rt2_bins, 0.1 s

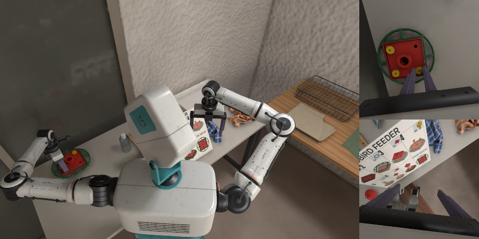R 413 -152 299, 0 0 -100, 0 -100 0, 128. L 335 608 55, 0 0 -100, -74 -68 0, 24. Base. Camera -359 -70 1120, 72 4 -69, 6 -100 0

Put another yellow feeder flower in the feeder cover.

0 128 128 128 128 128 128 0 128 128 128 128 128 128 222 128 128 128
